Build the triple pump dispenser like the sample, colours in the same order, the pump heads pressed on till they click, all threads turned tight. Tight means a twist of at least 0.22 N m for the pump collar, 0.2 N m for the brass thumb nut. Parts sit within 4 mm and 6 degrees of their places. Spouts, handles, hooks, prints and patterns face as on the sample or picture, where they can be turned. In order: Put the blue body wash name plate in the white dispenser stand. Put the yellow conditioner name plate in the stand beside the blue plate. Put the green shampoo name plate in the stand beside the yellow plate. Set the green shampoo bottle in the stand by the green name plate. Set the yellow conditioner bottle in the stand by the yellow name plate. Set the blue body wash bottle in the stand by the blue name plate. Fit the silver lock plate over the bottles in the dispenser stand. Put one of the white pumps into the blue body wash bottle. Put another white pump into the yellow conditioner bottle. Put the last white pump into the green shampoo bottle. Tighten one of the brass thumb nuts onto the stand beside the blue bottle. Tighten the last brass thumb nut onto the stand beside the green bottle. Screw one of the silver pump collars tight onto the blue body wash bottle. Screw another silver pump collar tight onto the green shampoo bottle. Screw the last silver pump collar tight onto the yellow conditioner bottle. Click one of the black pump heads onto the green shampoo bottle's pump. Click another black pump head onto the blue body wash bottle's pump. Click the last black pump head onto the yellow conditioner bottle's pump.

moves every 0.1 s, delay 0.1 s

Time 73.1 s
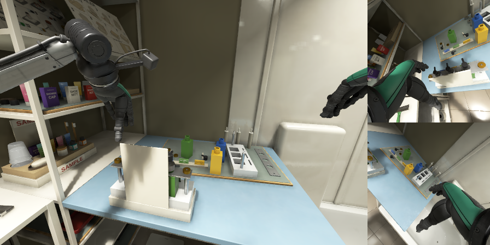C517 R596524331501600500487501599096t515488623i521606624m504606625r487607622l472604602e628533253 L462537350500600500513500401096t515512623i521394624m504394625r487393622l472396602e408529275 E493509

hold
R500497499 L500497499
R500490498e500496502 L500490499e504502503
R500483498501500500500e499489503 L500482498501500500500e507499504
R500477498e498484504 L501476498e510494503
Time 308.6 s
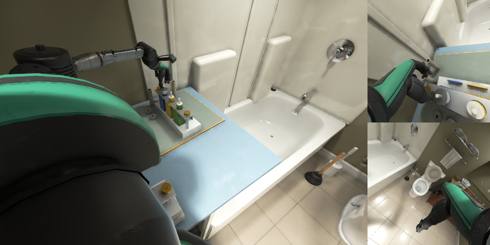C543 R650515218500600499575501566096t515488623i521606624m504606625r487607622l472604602e606531155 L474600429499600501474501403045t510482624i524422625m506422625r490460566l479461560e426539332 E550542

L514500497t509500501
L512500494t508504501
L508500491t506506501
L505501489t504508501
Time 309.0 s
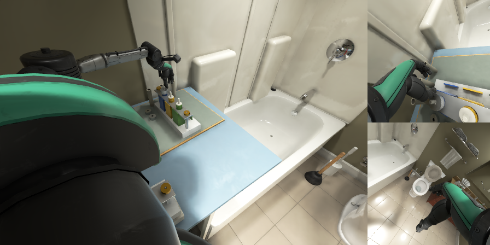C543 R650515218500600499575501566096t515488623i521606624m504606625r487607622l472604602e606531155 L479600428499600501474501403040t517477624i524422625m506422625r490460566l479461560e427541333 E550542

L502501488t502510501
L499501488t499511501
L495501488t497511501
L492501490t495510501
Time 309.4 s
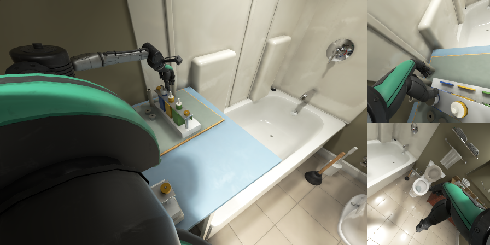C543 R650515218500600499575501566096t515488623i521606624m504606625r487607622l472604602e605531155 L480600424500600501474501403045t522482624i524422625m506422625r490460566l479461560e425538332 E550542

L489501493t493509500
L487501496t492507500
L487500500t491503499
L488500503t491499499
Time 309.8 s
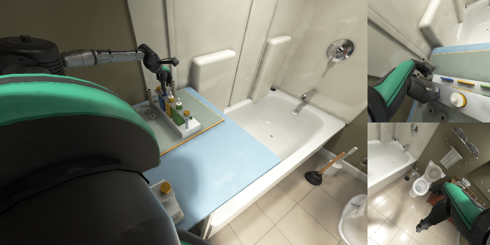C543 R650515218500600499575501566096t515488623i521606624m504606625r487607622l472604602e605531155 L476600421499600501475501403056t519493625i524422625m506422625r490460566l479461560e422534330 E550542

L489501507t492496499
L492501509t494493500
L496501510t498491500
L499500510t501491500
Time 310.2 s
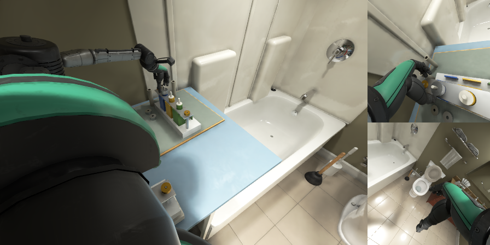C543 R650515218500600499575501566096t515488623i521606624m504606625r487607622l472604602e606531155 L472600424499600501474501403055t510492624i524422625m506422625r490460566l479461560e423534329 E550542

L503500510t503491500
L506500509t504493500
L509500507t506493500
L511500505t507494500
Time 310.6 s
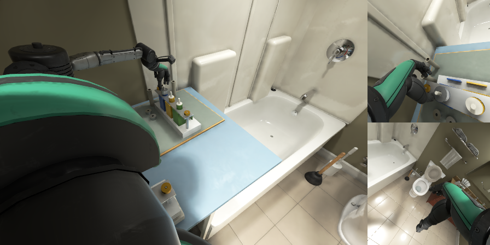C543 R650515218500600499575501566096t515488623i521606624m504606625r487607622l472604602e606531155 L473600428499600501474501403049t509486624i524422625m506422625r490460566l479461560e425538332 E550542

L513500501t509496501
L513500498t509499501
L512500494t510502501
L510500491t508506501
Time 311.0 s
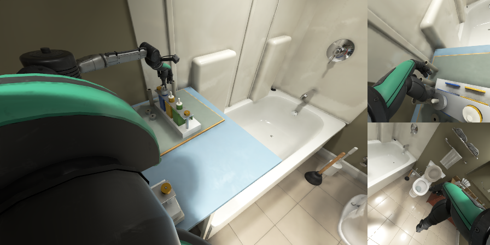C543 R650515218500600499575501566096t515488623i521606624m504606625r487607622l472604602e606531155 L477601429499600501474501403041t514477624i524422625m506422625r490460566l479461560e427541333 E550542

L506501489t505508501
L503501488t503509501
L499501488t500511501
L496501489t498511501
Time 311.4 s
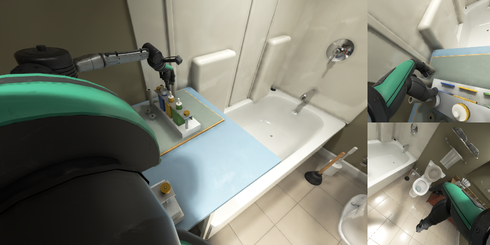C543 R650515218500600499575501566096t515488623i521606624m504606625r487607622l472604602e605531155 L480600425499600501474501403043t521479624i524422625m506422625r490460566l479461560e426540332 E550542

L493501490t496510500
L490501492t494509500
L488501495t493507499
L487501497t492504499
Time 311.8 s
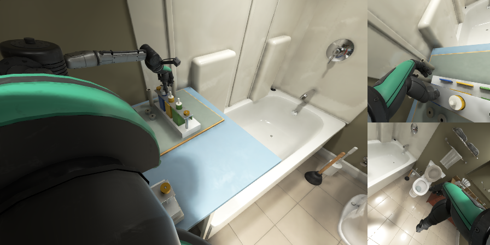C543 R650515218500600499575501566096t515488623i521606624m504606625r487607622l472604602e605531155 L478601421500600501474501403052t521489625i524422625m506422625r490460566l479461560e423535330 E550542

L489504492t491500500
L492506486t492497500
L496504489t497495500
L498501495t502495500
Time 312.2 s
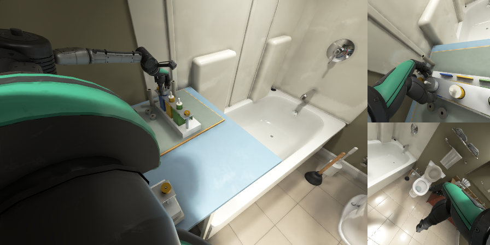C543 R650515218500600499575501566096t515488623i521606624m504606625r487607622l472604602e606531155 L474602417499600501474501403054t512490624i524422625m506422625r490460566l479461560e421531327 E550542

hold
hold
L503497508t501499500
L504495515
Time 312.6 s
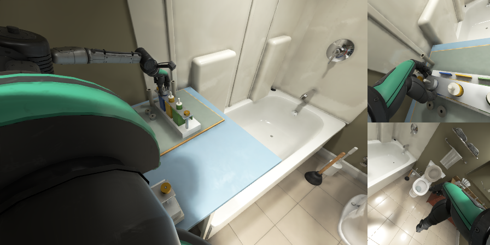C543 R650515218500600499575501566096t515488623i521606624m504606625r487607622l472604602e606531155 L474602417499600501474501403050t514486624i524422625m506422625r490460566l479461560e420530327 E550542

L499497513
L494498510t500497500
L492499511t499492500
L494499513t499490500
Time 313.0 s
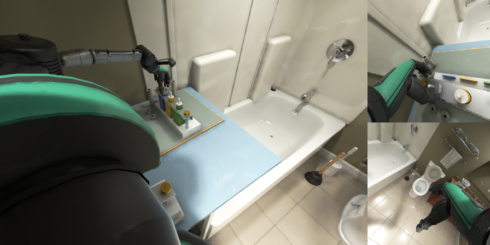C543 R650515218500600500575501566096t515488623i521606624m504606625r487607622l472604602e606531155 L473601422499600501474501403057t516494624i524422625m506422625r490460566l479461560e422533329 E550542

L498499514t499487500
L503499513t501485499
L508500511t503485499
L512500508t506488499
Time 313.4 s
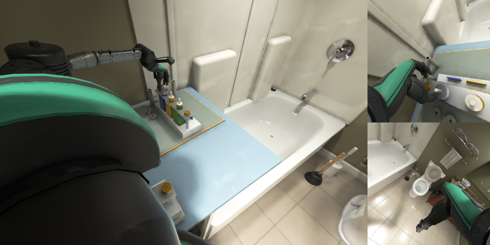C543 R650515218500600499575500566096t515488623i521606624m504606625r487607622l472604602e606531155 L472601427499600501474501403049t510486624i524422625m506422625r490460566l479461560e425537331 E550542

L513500504t506494500
L513499501t508497500
L513499497t507501501
L511500494t504504501
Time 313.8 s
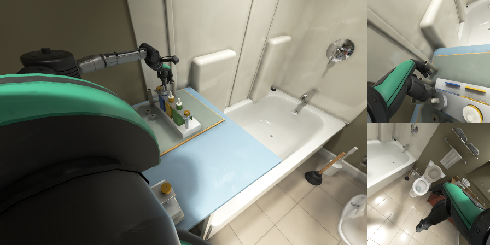C543 R650515218500600499575501566096t515488623i521606624m504606625r487607622l472604602e606531155 L477601429499600501474501403039t516476623i524422625m506422625r490460566l479461560e427541333 E550542

L507500491t500506501
L505500490t498507500
L508500493t497509500
L509500496t497510500
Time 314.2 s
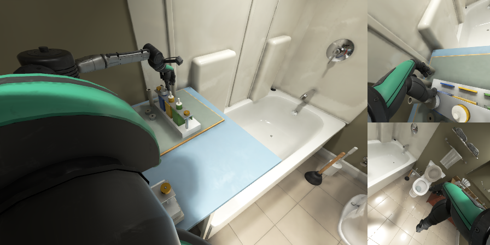C543 R650515218500600499575501566096t515488623i521606624m504606625r487607622l472604602e606531155 L481601425499600501474501403043t518479624i524422625m506422625r490460566l479461560e427540332 E550542

L503499488t497507500
L492500479t499501500
L479502480t500498500
L474504486
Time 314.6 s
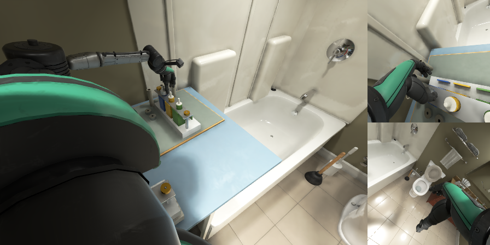C543 R650515218500600499575501566096t515488623i521606624m504606625r487607622l472604602e605531155 L480602419499600502474501403051t515487624i524422625m506422625r490460566l479461560e424536330 E550542

L482503493
hold
hold
hold
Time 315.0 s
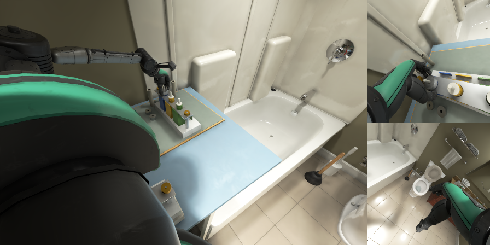C543 R650515218500600499575501566096t515488623i521606624m504606625r487607622l472604602e606531155 L474602417499600501474501403049t515485624i524422625m506422625r490460566l479461560e421530327 E550542

L500500500499494500500t500497500i500503500m500503500
L499500500499486500500i500502500m500502500
L499500500500476500500t500492500i499504500m500504500r500500498l500499498
L500499500501467500500t500499500i500501500m500501500r501500500l500499500
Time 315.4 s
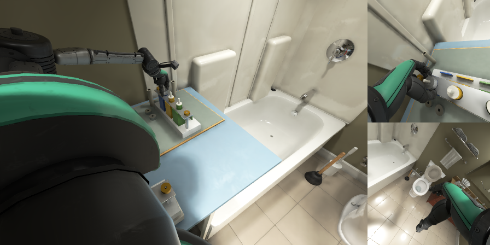C543 R650515218500600499575501566096t515488623i521606624m504606625r487607622l472604602e606531155 L474603417500600500489500401044t515483624i524424625m506424625r490460566l479461559e421530328 E550542

L501499500500460501500t500495500i500504500m500503500r500500499l500500499
L501499501500456501500t500502500i500499500m500499500r500500501l500501501
L500500501500455501500
L500500500500456501500i500498500
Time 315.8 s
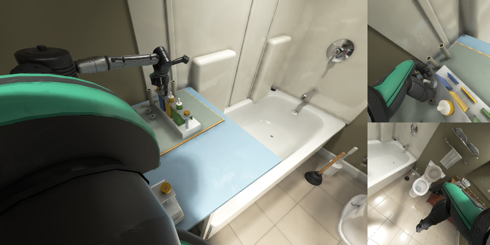C543 R650515218500600499575501566096t515488623i521606624m504606625r487607622l472604602e606531155 L474602417500600501547501412040t515480624i524425625m506425625r490460565l479461559e426540332 E550542

L500500499500458501500
L501500499500462500500e536524513
L501500499499472500500
L501500500499482501500
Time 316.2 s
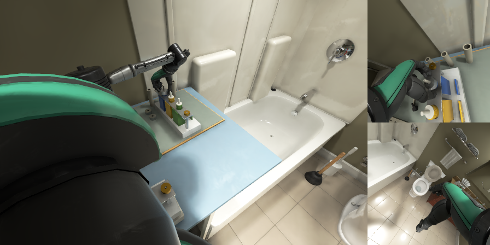C543 R650515218500600499575501566096t515488623i521606624m504606625r487607622l472604602e606531155 L474603417500600501588500453043t515482624i524424625m506424625r490460566l478461559e440553338 E550542

L500501499500491501500
hold
hold
L500499500500500500500
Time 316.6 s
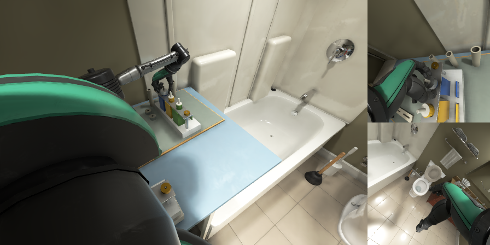C543 R650515218500600499575501566096t515488623i521606624m504606625r487607622l472604602e606531155 L474603417500600500593501464043t515482624i524424625m506424625r490460566l478461559e445556340 E550542

hold
hold
Lt500498500i500503500m500503500
Lt500495500i500505500m500505500
Li500505500m500505500
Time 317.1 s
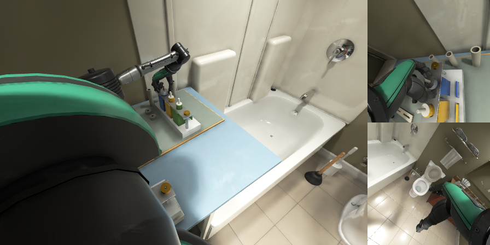C543 R650515218500600499575501566096t515488623i521606624m504606625r487607622l472604602e606531155 L474603417499600500593501464040t515481624i524426625m506426625r490460566l478461559e445556340 E550542

Lt500496500i500505500m500505500
Lt500497500i500505500m500505500
Lt500500501i500501500m500505500
Lt501488498i499506499m500505498r500500499l501499499
L500500500t502474492i499512496m499510495r500500497l501499498
L500500500500501500500t504464486i498518494m499516493l501500497
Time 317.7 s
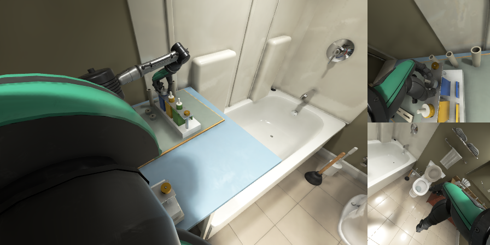C543 R650515218500600499575501566096t515488623i521606624m504606625r487607622l472604602e606531155 L474603417500600500593501464030t515477625i524431626m507432626r490460566l479461559e446556340 E550542

L500499500500506500500r500500497l500500497
L499499500500514500500t504465486i497519494m500518493r500500497
L499499500500526500500t503466486r500500497l501500498
L499499500500535499500r500500497l501499498
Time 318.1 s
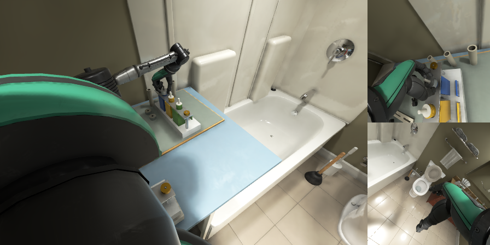C543 R650515218500600499575501566096t515488623i521606624m504606625r487607622l472604602e605531155 L474603417499600500589501455027t516474624i524432625m506433625r490460562l479461556e442555339 E550542

L499499500500538499500
L500499500500538500500t500465486m499516494r500499497l500500498
L501499501500530500500
L501499501500521499500t495466486i498520494m500514494l500499498
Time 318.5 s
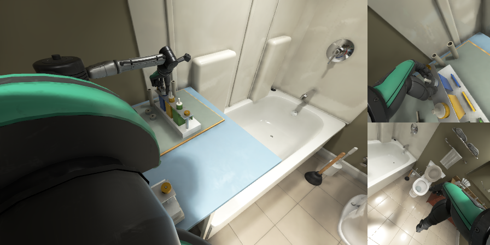C543 R650515218500600499575501566096t515488623i521606624m504606625r487607622l472604602e606531155 L474603417499600500553501415026t522474624i523431625m505434625r490460559l479460553e429544334 E550542

L501499501500517499500t492466486r499499499
L502499501500514500500
L502499501500509499500t489466486r499499499l500499499
hold
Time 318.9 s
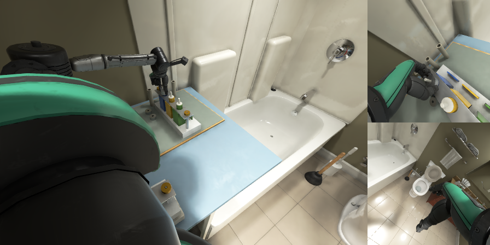C543 R650515218500600499575501566096t515488623i521606624m504606625r487607622l472604602e606531155 L474603417498600500530501404025t525473624i523431625m504436625r490458557l479459552e425537331 E550542

Lt487466485r500499499
hold
L503499501500503500500t485466485
L503499501500512500500
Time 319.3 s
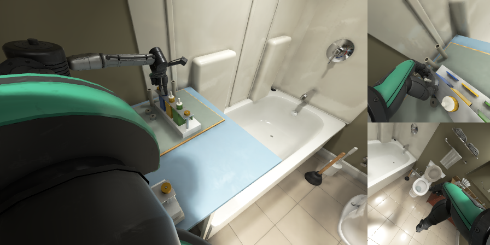C543 R650515218500600499575501566096t515488623i521606624m504606625r487607622l472604602e606531155 L474603417499600500527500404025t524473624i523431625m504436625r490458556l478458551e424536331 E550542

L503499501500522499500
L503499501500526499500t485466485m502513494r500499500
L503499501500526499500
L504499501500517499500
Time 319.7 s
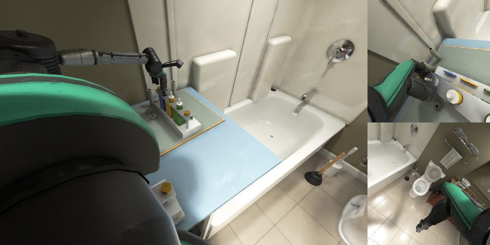C543 R650515218500600499575500566096t515488623i521606624m504606625r487607622l472604602e606531155 L473603417498600500499500400024t514472624i523430626m505437624r490457556l478458551e423532329 E550542

L507499500500507499500t501475490i498523492m501510495
L508499497500503499500t516485495i498521493m499511495
Lt513491498i498519494m499511496
L507498493t513490497
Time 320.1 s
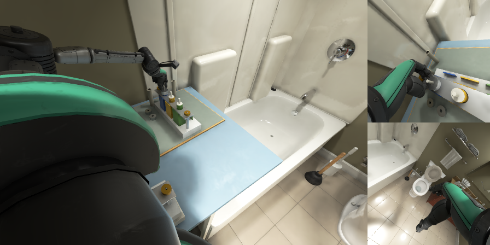C543 R650515218500600499575501566096t515488623i521606624m504606625r487607622l472604602e606531154 L473603418498600502488501401000t504448615i523438624m506445621r490457556l478458551e422530327 E550542

Li498518494m500510496l499500500
Lt510500501i499511496m500503498r500501502l500501501
Lt509519507i500496499m500489502r500503504l501502505
Lt508533508i500486500m500479503r500501506l501501505
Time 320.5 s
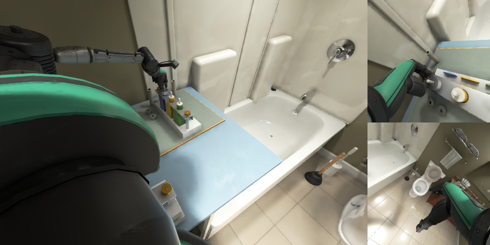C543 R650515218500600499575501566096t515488623i521606624m504606625r487607622l472604602e606531154 L473602418499600502488501401000t505449616i524438625m506444622r490458557l478459552e422530327 E550542

Lt509538508i500485500m501480502r500501504l501501507
Lt512539507m501489501
Lt517538506i500496500r500500502l500501503
Lt516523501m500499500r500500502
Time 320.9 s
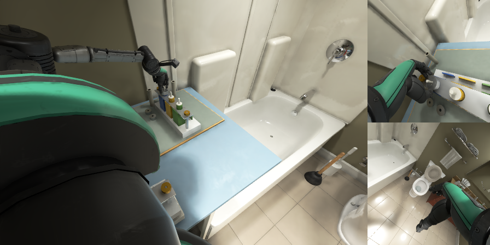C543 R650515218500600500575500566096t515488623i521606624m504606625r487607622l472604602e606531156 L474601417499600501487501401046t511484624i524422625m507423625r490459562l479461559e421529328 E550542

L499502502500498500500t502497500i500502500m500501500r500500502
L498501501500492500500t496488500r500500502
L499499500500484500500t495487501
L500499499500473500500r500501501
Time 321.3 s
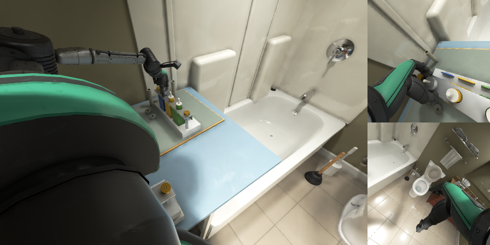C543 R650515218500600499575501566096t515488623i521606624m504606625r487607622l472604602e606531155 L474603417499600501495501400048t516487624i524424625m507424625r490459565l478461560e422530328 E550542

L501499499500464500500t499497500
L501500500500460500500
L500500501500461500500
L500500500500469501500
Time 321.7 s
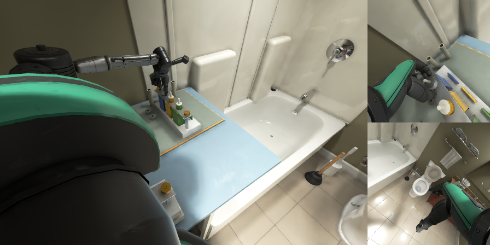C543 R650515218500600499575501566096t515488623i521606624m504606625r487607622l472604602e606531155 L474602417500600501546501411043t515482624i524424625m507424625r490460566l478461560e426539332 E550542

L500500500499478501500
L500500499499489500500
L500500499500497500500
hold
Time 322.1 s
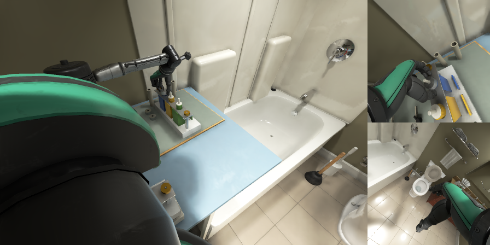C543 R650515218500600499575501566096t515488623i521606624m504606625r487607622l472604602e606531155 L474603417500600500568500427043t515482624i524424625m507424625r490460566l478461560e433549336 E550542

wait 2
Lt500498500i500502500m500503500
Lt500495500i500505500m500505500
Lm500505500
Lt500496500i500504500m500505500
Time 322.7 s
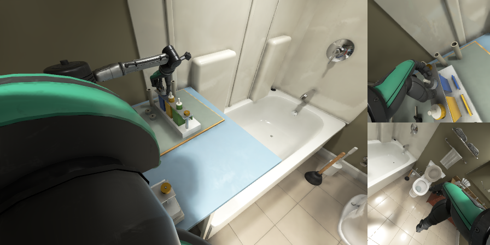C543 R650515218500600499575501566096t515488623i521606624m504606625r487607622l472604602e606531155 L474603417500600500568501427039t515480624i524426625m507427625r490460566l478461560e433549336 E550542

Lt500496500i500504500m500505500
Lt500496500i500504500m500505500
Lt500501500i500505500m499500500
Lt501487497i499505499m499506498r500500499l501500499
Lt502473492i498511497m499512495r500500497l501500497
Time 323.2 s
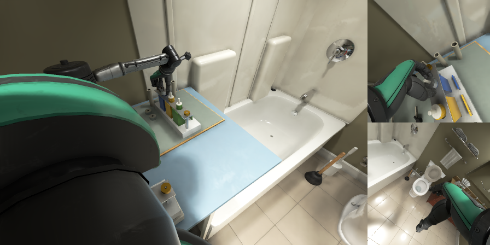C543 R650515218500600499575501566096t515488623i521606624m504606625r487607622l472604602e606531155 L474603417500600500568501427032t515478625i524432626m506431626r490460566l478461560e433549336 E550542

Lt504463485i498516494m500518492
L499499500500501500500t504465486r500500497l501500497
L499499500500507500500t504464486i498518494m499518493r500500497
L500499500500515500500l501499498
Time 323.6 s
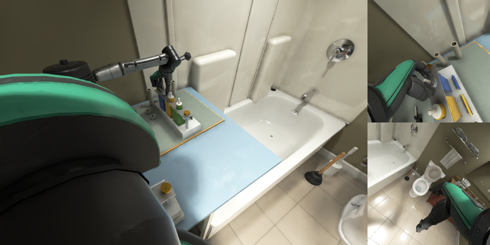C543 R650515218500600499575501566096t515488623i521606624m504606625r487607622l472604602e606531155 L474603417500600500567500426027t515475624i524432625m507432625r490460562l479461556e433549336 E550542

L500499500500524500500r500500497l500500498
L500499500500530500500
L500499500500527500500t500465486r500499497l500500498
L500499500500521499500
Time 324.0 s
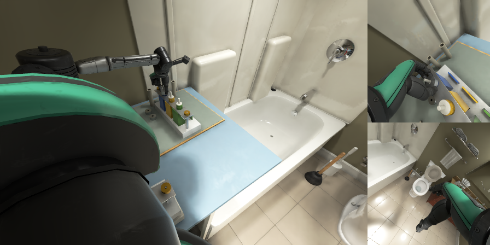C543 R650515218500600499575501566096t515488623i521606624m504606625r487607622l472604602e606531155 L474603417499600500536501407025t522474624i524432625m504435625r490460559l479461554e427540333 E550542

L501499500500517499500t493466486i497519494m501514494l500499498
L502499500501515500500t490466486r499499499
L503499500501509500500t487466486l500499499e496498497
L503499500500504499500
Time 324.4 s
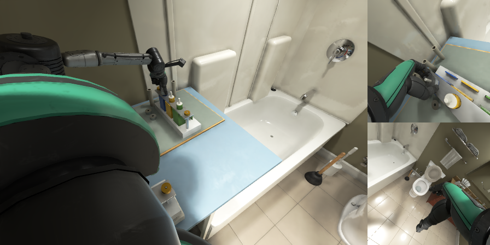C543 R650515218500600499575501566096t515488623i521606624m504606625r487607622l472604602e606531155 L473603417498600501514501401024t526473624i522431625m504437625r490459557l479460552e423533330 E550542

Lt485467486i499521493m502512494r500498499l500499499
hold
Lt490473490i499516495m501510495r500499500
Lt495491498i499505499m501503499r500501500
Lt500501500i499500500m500499500l500501501
Lt500501500i500499500r500501500
